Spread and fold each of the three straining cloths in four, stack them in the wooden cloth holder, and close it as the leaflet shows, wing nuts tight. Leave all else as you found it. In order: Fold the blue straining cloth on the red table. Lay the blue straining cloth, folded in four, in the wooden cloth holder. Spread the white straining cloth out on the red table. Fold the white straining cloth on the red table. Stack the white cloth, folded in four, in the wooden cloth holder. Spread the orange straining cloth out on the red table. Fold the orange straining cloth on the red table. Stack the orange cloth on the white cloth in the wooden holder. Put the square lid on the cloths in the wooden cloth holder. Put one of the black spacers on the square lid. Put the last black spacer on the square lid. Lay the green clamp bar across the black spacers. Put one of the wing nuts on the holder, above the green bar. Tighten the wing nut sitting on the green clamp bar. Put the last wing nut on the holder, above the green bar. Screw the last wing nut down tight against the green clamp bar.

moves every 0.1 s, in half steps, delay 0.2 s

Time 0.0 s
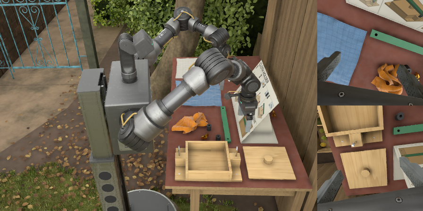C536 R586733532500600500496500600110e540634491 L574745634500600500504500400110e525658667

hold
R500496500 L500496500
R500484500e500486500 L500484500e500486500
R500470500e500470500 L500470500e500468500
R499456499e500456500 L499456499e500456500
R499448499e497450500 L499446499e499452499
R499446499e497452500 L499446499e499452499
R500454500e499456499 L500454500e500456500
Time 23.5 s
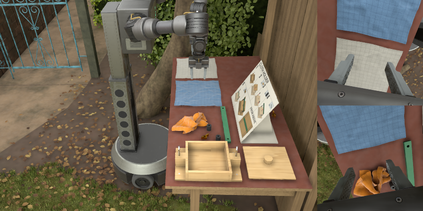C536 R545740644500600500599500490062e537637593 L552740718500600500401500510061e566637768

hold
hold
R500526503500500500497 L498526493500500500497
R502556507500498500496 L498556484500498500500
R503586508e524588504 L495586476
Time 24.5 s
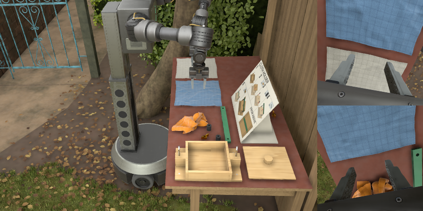C536 R546761646499600500600501492058e543657596 L551761712500600500400500509058e568655759

R500564506500498497500e499560504 L497566486e492550479
R500556503e493558499 L498556490
R500544500e491550497 L498544493e494546500
R500536500500500500500 L499536499e496550510
R500530503 L499530501e496542510
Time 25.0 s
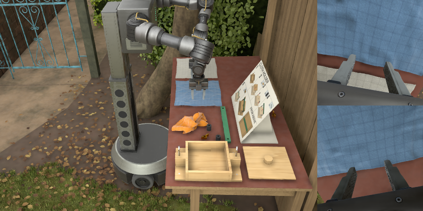C536 R546780647500600500600500493055e543674598 L550780708500600500400500507055e566672753

R500526503 L501528501
R500522500 L500524500
R499518499 L500518500
R500510500
R500504500 L500504500
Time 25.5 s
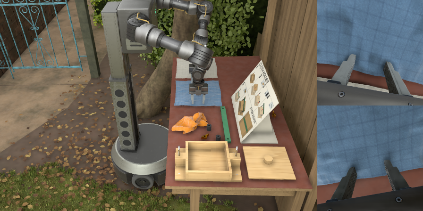C536 R546788648500600500600500493055e542681599 L550788708500600500400500507055e565681754

hold
hold
hold
R500502500500500500493 L500502500500500500492
R500504500500500500490 L500504500500500500490
R500504500500500500490 L501504501500500500490
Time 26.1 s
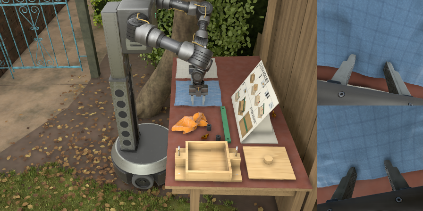C536 R546789647500600500600500493055e542682599 L550789708500600500400500507055e565682754

R500504500500500500496 L501504501500500500493
hold
hold
hold
R500504500500500500493 L500504500500500500493
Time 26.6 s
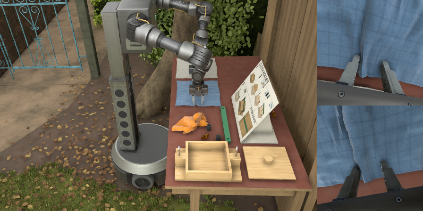C536 R546789648500600500600500493041e542682599 L550789708500600500400500507041e565682754

hold
hold
hold
R500504500500500500493 L500504500500500500493
hold
hold
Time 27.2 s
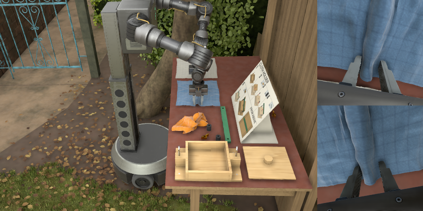C536 R546789648500600500600500493034e542682599 L550789708500600500400500507034e565682754

hold
R501504499500500500493 L501504501500500500493
hold
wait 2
R501504499500500500493 L501504501500498500493
hold
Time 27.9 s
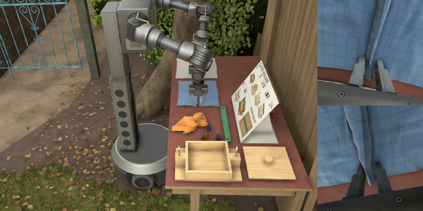C536 R546789648500600500600500493020e542682599 L550789708500600500400500507020e565682754

L500504500500500500500
hold
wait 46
R500504500500500500493 L501504501500500500493
R500504500500500500493 L501504501500500500493
R500504500500500500495 L500504500500500500493
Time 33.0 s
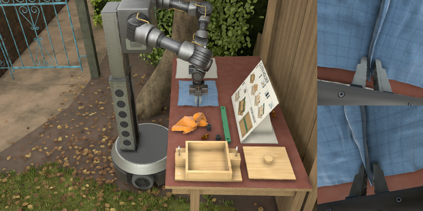C536 R546789648500600500600500493013e542682599 L550789708500600500400500507013e565682754

R501504499500500500495 L500504500500500500495
hold
hold
hold
hold
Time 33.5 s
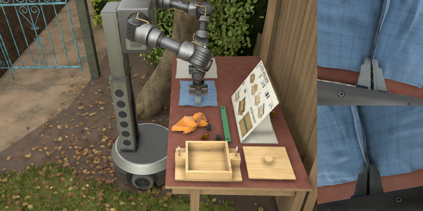C536 R546789648500600500600500493002e542682599 L550789708500600500400500507002e565682754

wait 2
R500494500 L500494500
R500482500 L500482500
R499468499 L500468500
R497458500 L496460502
R494456500 L494456500
R494456500 L494456500e506462500
R494458500 L494456500e504464498
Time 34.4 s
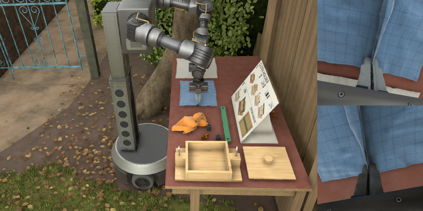C536 R546784647500600500600500493002e543678598 L550784708500600500400500507002e566678755

R494458500 L493458502e504462501
R492458500 L492458500
R490458502 L490458502
R487458502 L487458502
R486458500 L486460500
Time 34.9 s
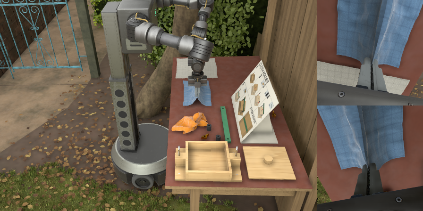C536 R544772647500600500600500493002e543670596 L548772708500600500400500507002e567669755

R484460502 L484460502
R482460502 L484460502
R482460502 L482458502
R482462502e499466499 L482462502
R484470502e500470500 L483470500
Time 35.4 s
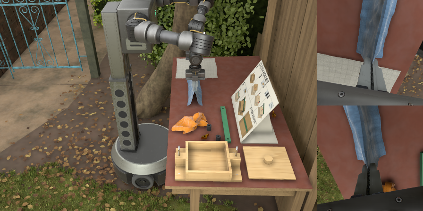C536 R541762648500600500600500493002e542662595 L545762708500600500400500507002e568661755

R489478500e500478503 L489480500
R494488500500500500500 L494488500
hold
hold
hold
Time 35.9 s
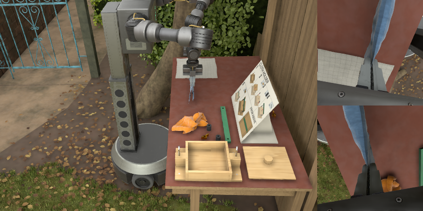C536 R537755648500600500600500493002e542656596 L541755708500600500400500507002e567656755

hold
hold
hold
hold
hold
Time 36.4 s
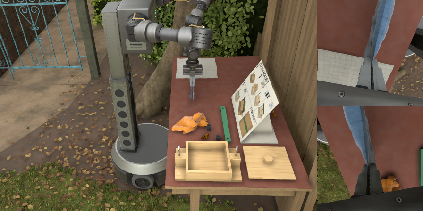C536 R537755648500600500600500493002e542656596 L541755708500600500400500507002e567656755

R500500500
hold
hold
hold
hold
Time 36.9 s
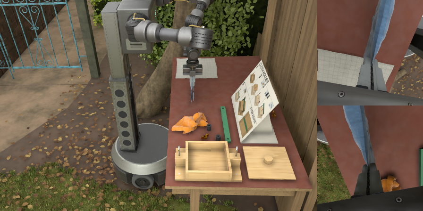C536 R537755648500600500600500493002e542656596 L541755708500600500400500507002e567656755

hold
hold
R503508500 L501508501
R506520500 L503518500
R508528500 L508528500
R513532498 L516532498
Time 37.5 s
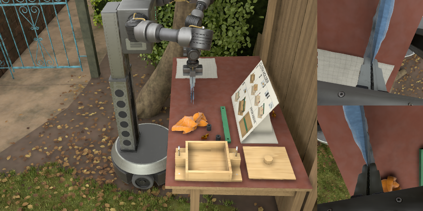C536 R537756648500600500600500493002e542656595 L542756708500600500400500507002e567656755

R518532498501500501500 L520532499
R524528498500500503500 L523528499500500503500
R528524499500500503500 L528524499500500506500e503512508
R531522499500500506500 L532522498500500506500
R535522498502500507500 L535522498500500506500
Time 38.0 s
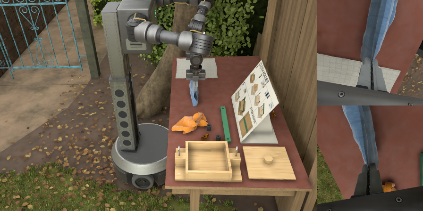C536 R542764648498600500600502493002e542663595 L546764708499600500400499507002e568663756

R535522498502500507500 L535522498499500507500
R535520498502500507500 L535522498500500508500
R532522498499500507500 L532522498502500507500
R531524499499500507500 L531524499500500506500
R528524499500500508500 L528524499499500507500
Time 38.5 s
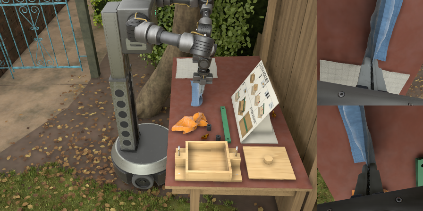C536 R551769647492600501599508493002e543666597 L555769707492600501401492507002e568666758

R528524499500500508500 L528526499500498508500
R527526498500500508500 L527526498500500508500
R528526496500500508500 L528526496500500508500
R528526496502500510500 L527526498502500510500
R527526498502500510500 L528526499502500510500
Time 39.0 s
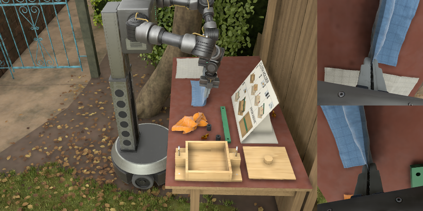C536 R559776647484599501599516493002e546671602 L563776707485599501401485507002e567671757

R528526499500500508500 L528524499500500508500
R528524499500500508500 L528524499500500508500
R528524499500500508500 L530524498500500508500
R530524498500500508500 L530524498502500510500
R528522496500500508500 L530522498502500510500
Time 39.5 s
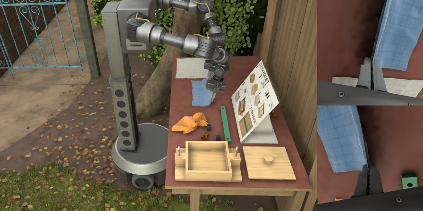C536 R566783646476597502597524494002e549676610 L570783706476597502403476507002e565677752

R524516498500500508500 L524518498500500508500e479534464
R517510500 L516512498e485530475
R508506500
R501502501500500500500 L501500501500500500500
hold
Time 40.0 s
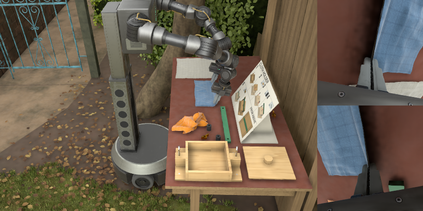C536 R572787646470595502595530493002e552681620 L576787706470595502405470507002e561685743

hold
hold
hold
R503498500500500500517 L503500500501500501517
R504498498500500500528 L504498498500500500528
R504498498 L504498498500500500500
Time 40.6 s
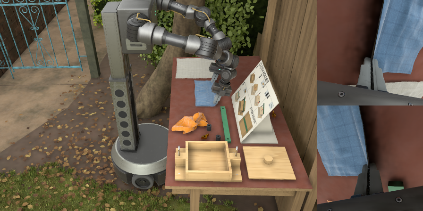C536 R572787646470595502595530494002e552681621 L576787706470595502405470507002e561686742

R506498500500500503517 L506496500500500500523
R507496501 L506498500
R508498500500500500500 L508498500
R507498498 L508498500
R507496498500500500504 L508496500500500500504
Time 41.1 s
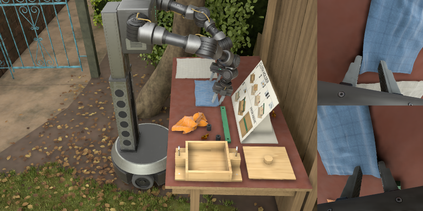C536 R574787646469595502595531494033e552681622 L578787706469595502405469507033e560686740

R508492500500500497500 L508492500500500497500
R508486500500500494503 L507488501500500494503
R506480500498500490500 L504482501500500492500
R503474500498500487500 L504474501500500489500
R500468500500500486500 L501466499498500484500
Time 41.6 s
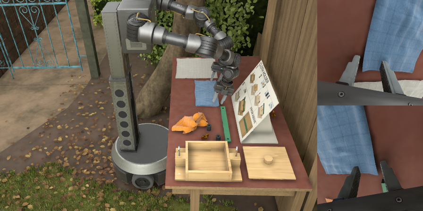C536 R576785645471596502595529494040e552680622 L580785706471596502405471507040e560685740

R497462500500500483505 L497460500498500482505
R493454502498500479500 L492454500498500479500
R490450502499500477500 L489450500498500479500
R492466500500500486500 L492466500498500487500
R496486502 L497486500500500494500
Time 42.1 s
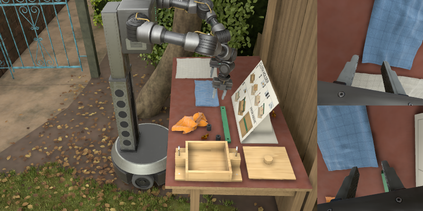C536 R576777645485599501599515493045e550671611 L580777706485599501401485507045e566675752

R500500500500500500500
hold
hold
hold
hold
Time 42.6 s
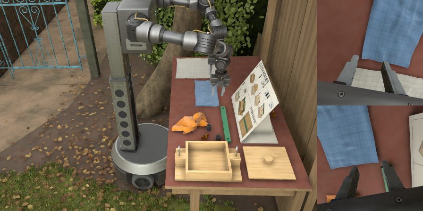C536 R575772645491600501599509493045e548668606 L579772706492600501401492507045e567672755

R497500500 L497500500
hold
L499500501
hold
hold
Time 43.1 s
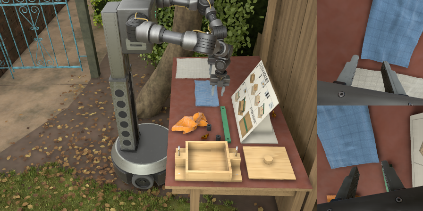C536 R574772645491600501599509493045e548668606 L579772706492600501401492507045e567672755

hold
R497496506500508500500 L496496513
R496494513499518499500e502492504 L491492527
R492490520496526499500 L487486543
R492488526496532499503 L483484553499500499503
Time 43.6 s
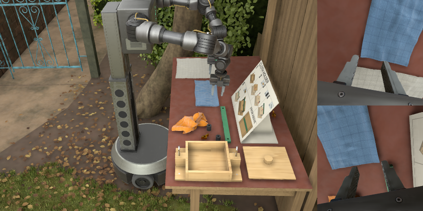C536 R574772646491600501599509490045e548668606 L578772707492600501401492507045e567672756

R491488527499536499500 L483482558
R491488524499536499500 L483482556500500497500
R489488523497536497500 L483482556e504480556
R491488524497536497500 L482482554e503478552
R489488526499536499500 L482482557500500500500
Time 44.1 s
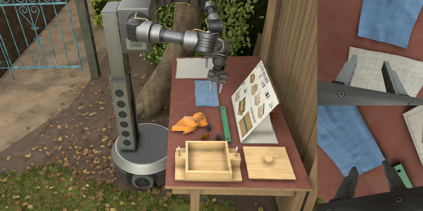C536 R572769652493600501592507461048e549667608 L574767721494600500400494507048e570668771

R491486527499536499500 L483482558
R489488526497536500500 L483482558500500497500
R489488526499536499503 L483480556500500497503
R489490526497536497500 L483482556
R488488524497536497500 L480482556
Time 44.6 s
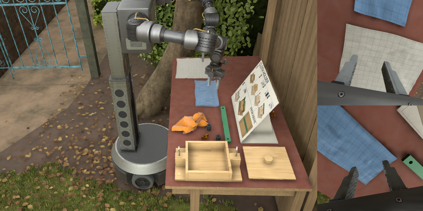C536 R570766659495600500574504433048e550668610 L570763736496600500400496507048e569663787

R491488524499536499500 L482482557501500499500
R491488524499536499500 L483482558e486480553
R492488526499536499500 L482482557500500497500e483480553
R489486526499536499500e508488518 L482482557e480480559
R489486526499536499503e506484517 L483482556
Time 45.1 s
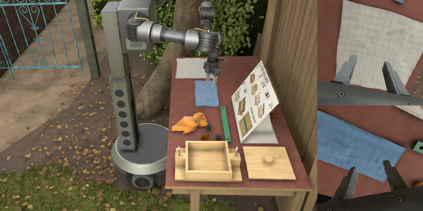C536 R567763665497600500549502413051e551669613 L565758750497600500400497507051e566659802

R489488526500536497500e506492517 L483482556501500499503
R492488526500536497500e508484521 L482482557
R491488524499536499500e508478524 L482482557
R491488524499536499500e508484524 L483482556499500499500
R489488526500534497500 L484482554
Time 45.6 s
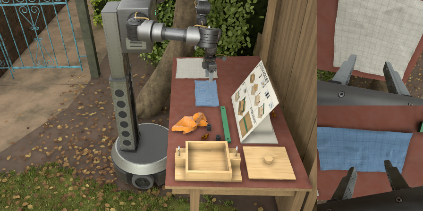C536 R565760672499600500518500402054e553666618 L560753765499600500400499507054e560654816

R492490520501526499500 L486488544
R496492513500518500500 L489490529501500499500
R499498504500510500500 L493494513
R500500500500504500500 L499498504
hold
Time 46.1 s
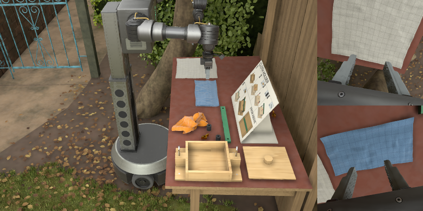C536 R563757677500600500494500400054e554664622 L557750776500600500400500507054e553652829

hold
hold
hold
hold
R501500499 L501500499
hold
